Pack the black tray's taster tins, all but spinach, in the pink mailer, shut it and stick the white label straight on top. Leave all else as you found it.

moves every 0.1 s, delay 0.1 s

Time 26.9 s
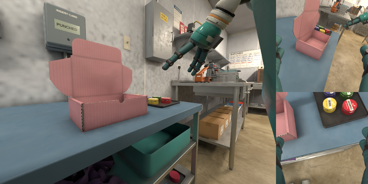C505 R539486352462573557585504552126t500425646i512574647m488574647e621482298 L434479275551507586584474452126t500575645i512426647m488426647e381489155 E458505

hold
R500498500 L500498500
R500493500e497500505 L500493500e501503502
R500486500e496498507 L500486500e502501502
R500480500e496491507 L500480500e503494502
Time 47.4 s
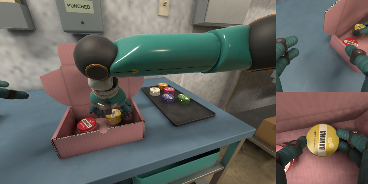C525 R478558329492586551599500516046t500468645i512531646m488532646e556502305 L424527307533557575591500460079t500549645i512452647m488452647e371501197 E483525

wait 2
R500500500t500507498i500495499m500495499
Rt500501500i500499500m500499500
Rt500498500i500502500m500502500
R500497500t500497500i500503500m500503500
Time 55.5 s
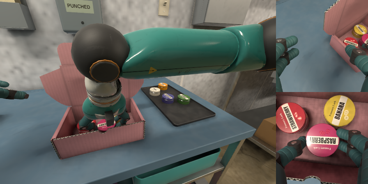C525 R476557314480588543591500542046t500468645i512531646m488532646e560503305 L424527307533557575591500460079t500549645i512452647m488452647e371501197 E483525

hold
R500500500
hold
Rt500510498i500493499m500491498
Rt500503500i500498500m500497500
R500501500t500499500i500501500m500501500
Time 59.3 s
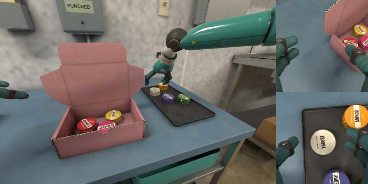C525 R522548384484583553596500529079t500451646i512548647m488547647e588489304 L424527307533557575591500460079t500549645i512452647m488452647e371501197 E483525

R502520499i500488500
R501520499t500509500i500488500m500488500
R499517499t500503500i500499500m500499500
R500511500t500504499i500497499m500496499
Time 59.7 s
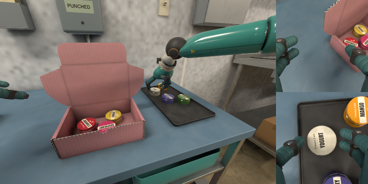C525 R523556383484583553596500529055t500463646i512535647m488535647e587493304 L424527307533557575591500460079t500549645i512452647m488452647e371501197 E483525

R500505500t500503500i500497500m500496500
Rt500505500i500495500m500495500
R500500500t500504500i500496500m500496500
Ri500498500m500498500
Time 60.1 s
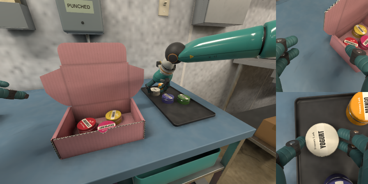C525 R523558383484583553596500529049t500466646i512532646m488532647e587494303 L424527307533557575591500460079t500549645i512452647m488452647e371501197 E483525

Rt500508498i500495499m500494499
R500499500t500513497i500491498m500490498
R500489500
R500477499t500514497i500490498m500488498
R500466493501499500500
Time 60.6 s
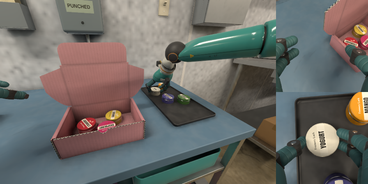C525 R523555383484583553596500529047t500468645i512532646m488532647e588491304 L424527307533557575591500460079t500549645i512452647m488452647e371501197 E483525

R501462484500497500500t500513497
R501470469500495500500
R501484456499493500500e528485489
R501494450499491500500
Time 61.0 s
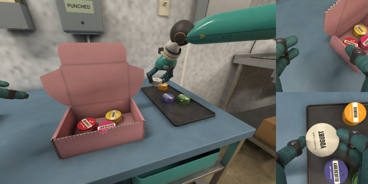C525 R523542373481583553594500535047t500468645i512531646m488532647e598484301 L424527307533557575591500459079t500549645i512452647m488452647e371501197 E483525

R501496449500491500500
R499499448499491500500
R494498449499490500500
R484498453500490500500
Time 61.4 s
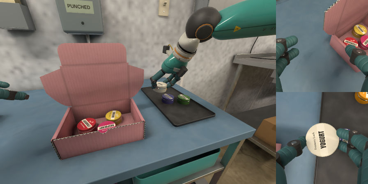C525 R522540351474583550588500547047t500468645i512531646m488532647e608482295 L424527307533557575591500459079t500549645i512452647m488452647e371501197 E483525

R474498458499490500500
R464497467499490500500
R457497475500490500500
R453498480500490500500e465510518
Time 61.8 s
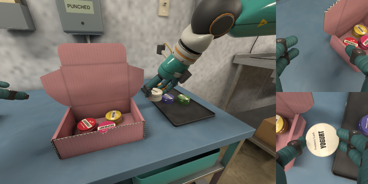C525 R509539334467583545580500560047t500468645i512531646m488532647e601486299 L424527307533557575591500460079t500549645i512452647m488452647e371501197 E483525

R452499482499491500500e461508518
R452499483499491500500
R452499485500491500500
R451500485500491500500
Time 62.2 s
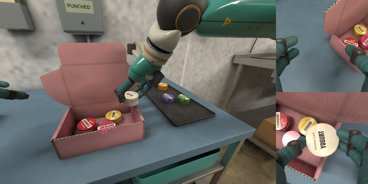C525 R488538326461583539571500571047t500468645i512531646m488532647e583490306 L424527307533557575591500460079t500549645i512452647m488452647e371501197 E483525

R452500486500491500500
R455501487500492501500
R460502488500493501500
R470504491500494500500
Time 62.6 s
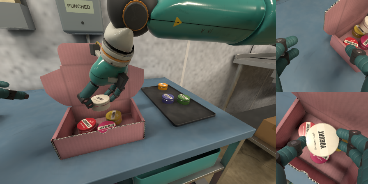C525 R467539320456583534561500579047t500468645i512531646m488532647e566492308 L424527307533557575591500460079t500549645i512452647m488452647e371501197 E483525

R481504494500496500500
R492503497
R498500500
hold
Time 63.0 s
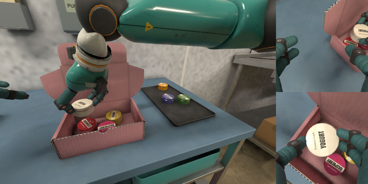C525 R460540317454583532557500582047t500468645i512531646m488532647e561493308 L424527307533557575591500460079t500549645i512452647m488452647e371501197 E483525

hold
R500509500
R499519500
R499524500
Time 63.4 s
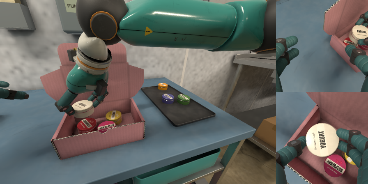C525 R460544317454583532557500582047t500468645i512531646m488532647e561495308 L424527307533557575591500460079t500549645i512452647m488452647e371501197 E483525

R499522500
R500517500
R500511500
R500505500
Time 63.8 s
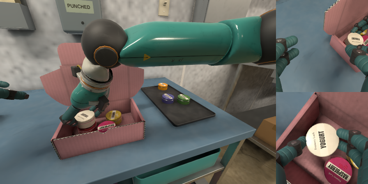C525 R460551318454583532557500582047t500468645i512531646m488532647e561499306 L424527307533557575591500460079t500549645i512452647m488452647e371501197 E483525

hold
hold
R500501500t500510498i500493499m500491498
Rt500503500i500497500m500497500
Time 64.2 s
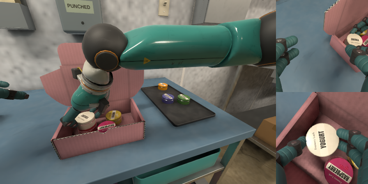C525 R460552318454583532557500582047t500468645i512531646m488532647e561500306 L424527307533557575591500460079t500549645i512452647m488452647e371501197 E483525

Rt500499500i500501500m500501500
R500498500t500498500i500502500m500502500
R500489500t500497500i500504500m500503500
R502478500t500496500i500504500m500504500
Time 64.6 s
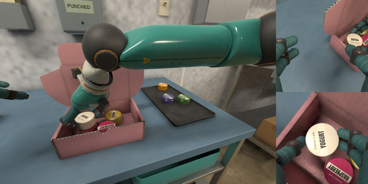C525 R460550317455583532557500582051t500465645i512534646m488534647e561499306 L424527307533557575591500460079t500549645i512452647m488452647e371501197 E483525

R509469502501501500500t500489500i500512500m500512500
R518467506501503500500t500487500i500513500m500513500
R532478510500506500500
R544493513499508500500
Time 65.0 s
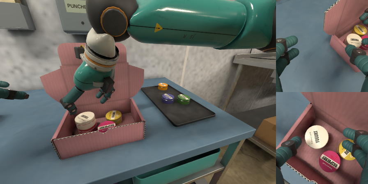C525 R468538320456583535561500579075t500453646i512546647m488546647e568492308 L424527307533557575591500459079t500549645i512452647m488452647e371501197 E483525

R550500514499508500500
R550501514500508500500
R549501515500509500500
R548501516500509500500
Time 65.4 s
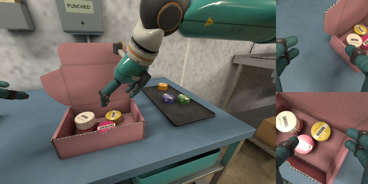C525 R490538326460583540571500570079t500451646i512547646m488547647e588490304 L424527307533557575591500459079t500549645i512452647m488452647e371501197 E483525

R548501517500509500500e540486486
R548502519500509499500
R546503522500509499500
R543502526500509500500
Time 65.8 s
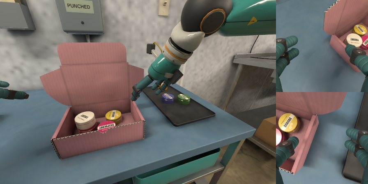C525 R511538335467583545580500560079t500451646i512547646m488547647e604484298 L424527307533557575591500459079t500549645i512452647m488452647e371501197 E483525

R537502534500510500500
R530502542500510500500
R521502547500509500500
R514501550500509500500
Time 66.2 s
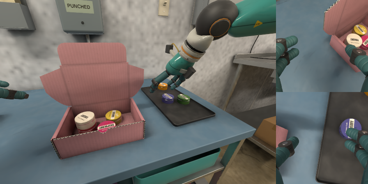C525 R526539355474583549589500547079t500451646i512547646m488547647e609481295 L424527307533557575591500460079t500549645i512452647m488452647e371501197 E483525

R511500551500509500500
R511501551501509500500
R511501551501509499500e479501513
R510501551500509499500
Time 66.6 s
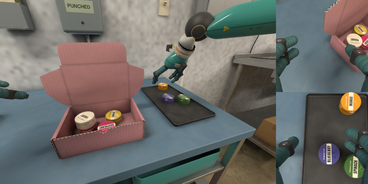C525 R531540375480583552593500536079t500451646i512547646m488547647e601482300 L424527307533557575591500460079t500549645i512452647m488452647e371501197 E483525

R510501551501509500500
R510504550501509500500
R509509544501509500500
R506514536501508500500
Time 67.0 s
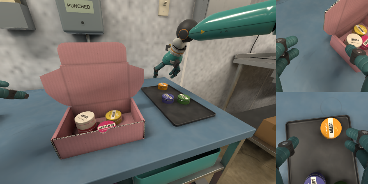C525 R535542396487583554597500523079t500451646i512547646m488547647e588484306 L424527307533557575591500460079t500549645i512452647m488452647e371501197 E483525

R504517521501506499500
R501514509501504499500
R500509502
R500504500500501500500
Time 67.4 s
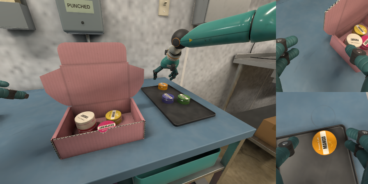C525 R536547402491583555599500516079t500451646i512547646m488547647e580487307 L424527307533557575591500460079t500549645i512452647m488452647e371501197 E483525

hold
hold
R502506499t500505500i500495500m500496500
R504513498t500513500i500488500m500488500
